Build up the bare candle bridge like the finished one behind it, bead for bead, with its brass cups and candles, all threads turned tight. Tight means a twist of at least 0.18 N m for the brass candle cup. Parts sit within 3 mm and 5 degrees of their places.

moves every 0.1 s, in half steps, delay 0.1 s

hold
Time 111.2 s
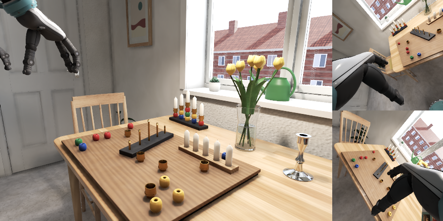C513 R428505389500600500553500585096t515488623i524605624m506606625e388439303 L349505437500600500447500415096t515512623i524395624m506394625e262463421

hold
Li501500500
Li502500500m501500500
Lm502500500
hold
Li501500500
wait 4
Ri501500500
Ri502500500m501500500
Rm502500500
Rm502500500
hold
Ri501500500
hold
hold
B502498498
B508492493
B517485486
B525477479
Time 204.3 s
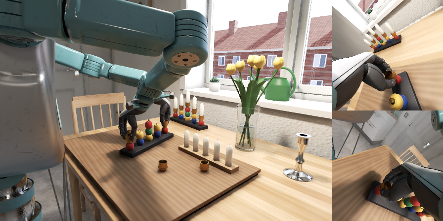C513 R465570442500600500429500571020t517532623i524565625m506568625e510490368 L498570491500600500468501405022t516471624i523433625m506435625e421507487

R503500501500554500500t501525490i498485495m500483494 L503500501498554501500t502472489m500516494
R504502502500552500500t500521492i498488496m500486495 L503500501500552500500t502475490i499514496m500515494
R506502501499560498500t499515495i498491497m501489496 L502500499500558500500t501478492i499511497m500512495
R506502501497578499500t499511496i498494498m500491497e484578474 L502502499498578501500t501482494i499509498m500510496e462482542
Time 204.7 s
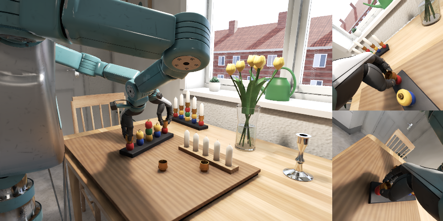C513 R465570443500600501465499594020t517532623i524565625m506568625e511492364 L498570491500600501430501428021t516470624i524434625m506435625e413505496

R507502500499594498500t498508497i498495498m500492497 L502502499498592501500t501485496i498507499m500509497
R507502500500590500500t498508498i499495499m500493498e474570507 L501502497498588501500t501487496i498506498m500508497e476474529
R509500499500580500500t498509498 L501502497498578501500t501489497i499505499m500507498
R509500499499574498500t499517494i498490497m500490496 L501502497498572501500t501491498i499505499m500506498
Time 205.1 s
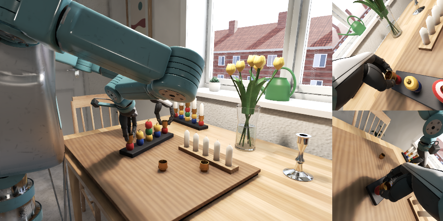C513 R465570443499600500525500597022t517530624i524565625m506567625e506508362 L498570491500600500402500481022t515471624i524434625m506434625e407501503

R508502498499570498500t499519494e469542538 L501502497498568501500t501490498m500507498
R508502498499568498500i498490497m499489496e469536540 L501502497500566500500t501489497i499506498m500508497
R508500498499566498500 L501502497500564500500
R508500498499564498500t499518495 L501502497501564502500t501490497m500507497
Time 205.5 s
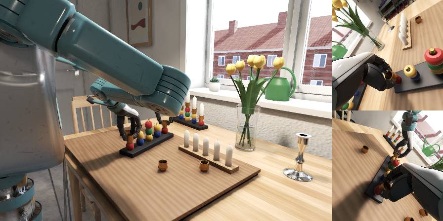C513 R465570443499600501568500573021t517530624i524565625m506567625e500517369 L498570491500600500404500530022t515471624i524434625m506435625e407500503

R509500495499562498500t499517495i498491498m500490497 L499502498501562502500t501489497
R509500495499560498500t498516495i498492498m500491497 L499502498500562500500t502486496i499507499m500508497
R506502494499552498500t498514496i498494499m500493498e468520532 L499500498500552500500t502483495i499508498m500510496
R506502494497530499500t497512496i499495498m500495498e484508519 L498500497500530500500
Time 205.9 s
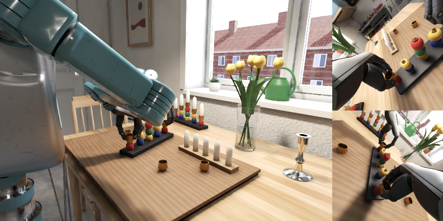C513 R465569443499600501592500539021t517529624i524564625m507566625e491525377 L498570491500600499426501567022t515471624i524434625m506435625e415504495

Rt497510497i499496499e494502506
Rt497509498i499497499m500496499 Lt503484495i499507498m500509496
Rt497510497
R504500495499500498500t498511497 Lt503487496i499506498m500508497
R504500495499498498500t499505499i500498500m500499500 L499500498501496502500t501495499i500502500m500503499
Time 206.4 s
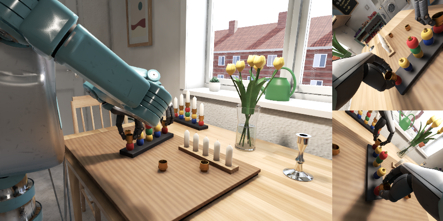C513 R465570443499600500595500531022t516528624i524564625m507565625e489526380 L498570491501600499432501573022t514471624i524434625m506435625e419503490

R504502495499492498500t500499500i501500500m500501500 L499500498501492502500t500501500i500499500m500499500
R504502495499476498500i500501500 L499500498501476502500t500501500
R504502495499456498500t499498500i500502500m500502500 L500500500503456501500t501501500i500498500m500498500
R502500496500442500500t499499500i500503500m500503500 L500500500503442501500t501501500i500497500m500497500e449488555
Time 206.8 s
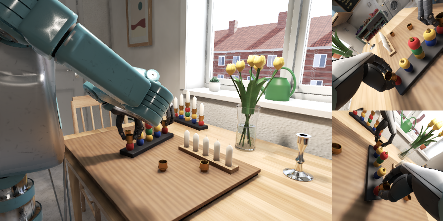C513 R466570443500600501592500538025t518526624i524565626m507566625e490525378 L498570491500600499426500568025t513473624i524433625m506434625e416504493

R501500497498436501500t499497500i500505500m500505500 L500500500500438500500t501504500i500496500m500495500
R499500498498436501500t499496500i500505500e541460460 L500500500499436498500m500496500
R500500500500436500500t499497500 L497500499499436498500
R500500500500436500500t499499500 L499500498497436499500e486494511
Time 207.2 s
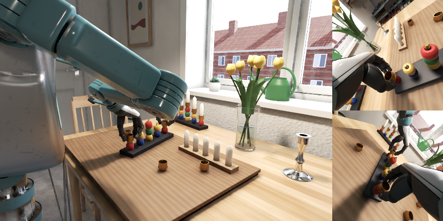C513 R466570443500600500568500574033t517523624i524570626m507571625e499518370 L498570491499600500405499530032t514476624i524430625m506429625e408500503

R500500500501438502500t499500500 L501500497498434501500t501501500i500499500
R500500500501432502500 L500500500500428500500
R500500500500418500500e532438476 L501498502502416499500
R499500498498410501500 L501500502501406497500
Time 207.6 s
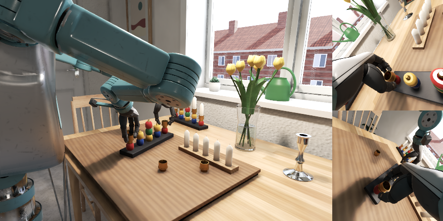C513 R466570443501600500526500597035t516522624i524571626m507571625e505510362 L498570491499600500401499483034t515478624i524429625m506428625e407500504

R500500500499410503500 L503498501501406497500
R500500500499414503500 L503500501500412500500
R501498502501428502500e506404555 L501498502500426500500
R504498502500444500500 L500500500500440500500
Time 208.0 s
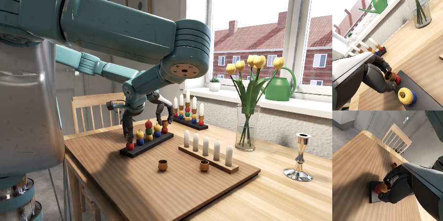C513 R466570442500600500470500595035t515522624i524571626m507571625e510493364 L498570491501600500427500432034t515478624i524428625m506428625e413505496

R504500502500452500500e496472528 L500500500501448502500
R501500502500450500500e497534499 L499502498501450502500
R498500501500438500500e493578488 L501502497500438500500
R497500499500424500500 L502500499500424500500
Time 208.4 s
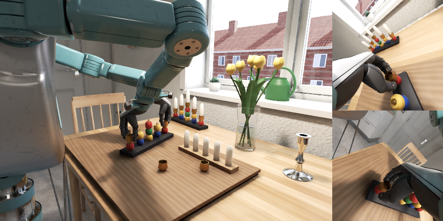C513 R466570443500600500430500572035t515522624i524571626m507572625e510487370 L498570491500600500468500405034t515478624i524428625m506428625e420506487

R499500498501432502500 L500500500500434500500
R497498499501462502500 L497500499501464502500
hold
R500500500
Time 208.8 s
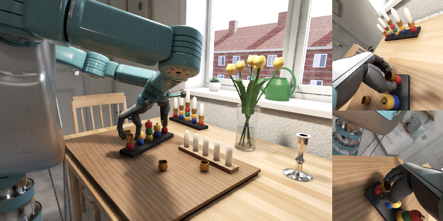C513 R466570443499600500407499537035t515522624i524571626m507572625e507497373 L498570491500600500510500400034t515478624i524428625m506428625e429505472

hold
hold
hold
R500500500500502500500t500505500i500494500m499495500 L500500500500502500500t500496500i500504500m500505500
R500502500500504500500 L500500500500504500500
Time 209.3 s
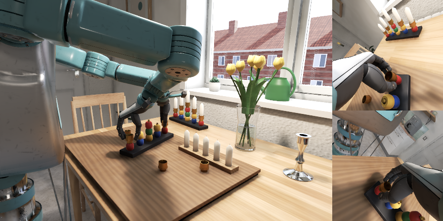C513 R466569443500600500407499536035t515522624i524571626m507571625e507497373 L498570491500600500510500401034t515478624i524428625m506428625e429505472

R500502500500506500500t500505500i499494500m500495500 L500500500500508500500t500496500i500504500m500505500
R500500500500510500500t500502500i499499500m500499500 L500500500500510500500t500496500i500504500m500504500
R502500499500518500500t500507498i499495498m500496498 L500500500500516500500
R502500499500526500500t501517495i499490497m500491496 L500500500500526500500t501491498i499504499m500504498
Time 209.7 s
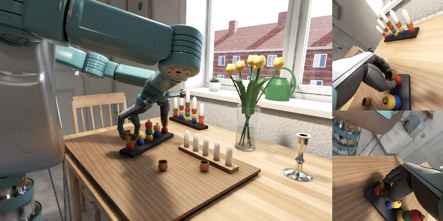C513 R466570443499600500409499542026t516527624i524567626m506568626e508496372 L498570491500600500504500400025t515474624i524433625m506435625e428506474

R503500501499540498500t502524491i498487495m499487494 L500502500500540500500t502478493i498510497m500510495e471500553
R503500501499550498500t503525491i498486496m499486495e512464485 L501502502500552500500t503469487i498515495m499515493
R503500501500556500500m499486495 L501500502500556500500t502472489i498513496m499514494
R506500501500558500500e507450500 L500500500497556499500t502473490m499515494
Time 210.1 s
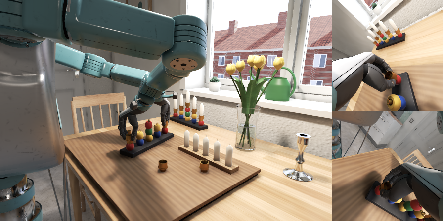C513 R466570443500600500426500567021t516531623i524565625m506567625e510493369 L498570491500600501473501404021t516471624i524435625m506435625e423506484

R504500500500554500500t502521492i498488496m500487495 L501500502498554501500t501475491m500514494
R502500499500552500500t501518494i498489497m500489496 L501500502500554500500t501479493i499511497m501513495
R503500501500552500500t500514495i498491497m500491496 L500500500500552500500t500482494i500509497m501510496
R503502501499560498500t500511497i498492498m500492498 L500500500498558501500t499486496i500507498m500508497e466486537
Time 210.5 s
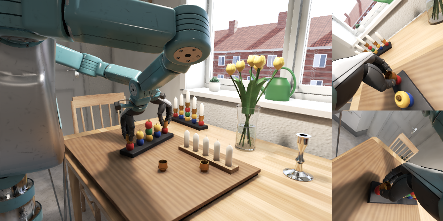C513 R465570443500600500452500588021t516531623i524565625m506567625e511489367 L498570491500600500442501419021t516471624i523435625m506435625e415505494

R503502501499578498500t500509497i499493498m500493498 L502500499498578501500t499489497i499505499m500507498
R504500500500594500500i499493498 L502500499498592501500t499490498m500506498
R504500500500590500500e474572507 L499502498498588501500t500490498i499504499m500507498e475474532
R506500501502578499500t500512496m500492497 L499502498498578501500
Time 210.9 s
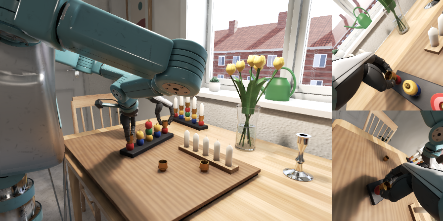C513 R465570443499600500512500599022t516530623i524565625m507567625e508505361 L498570491500600500405500468022t515471624i524434625m506434625e408503502

R506500499501572497500t500515495i498491497m499491496 L499502498498572501500t501491498
R506500499499568498500t500517495i498491497e469540538 L500502500500568500500t501492498m500506498
R506500499499566498500t500519494i498490497m499491497 L500502500500566500500
R506500499499566498500t500521493i498489496m500490496 L500502500500564500500t500493498
